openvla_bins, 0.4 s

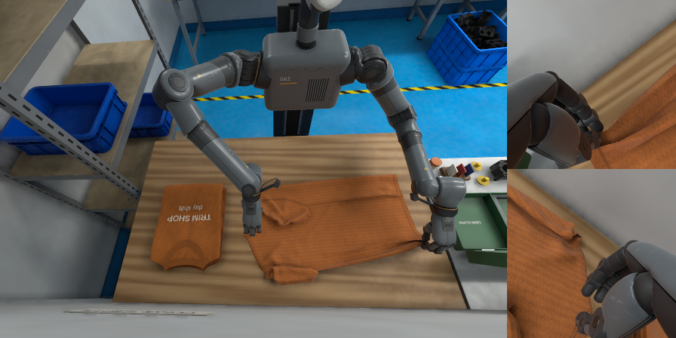R 15 207 878, 8 47 88, -9 88 -47, 21, tips 17 31 122, 25 66 124, 6 69 124, -15 69 121. L 613 264 818, 6 61 79, 3 -79 61, 0, tips 18 -45 120, 24 -58 125, 6 -57 124, -13 -51 121. Base. Camera 957, -8 -48 -87

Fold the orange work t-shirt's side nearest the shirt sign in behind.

111 85 163 128 123 118 50 128 130 128 128 126 127 128 125 128 128 125 128 128 128 128 128 128 128 0 128 128 128 128 128 128 128 128 128 128 128 128 128 128 128
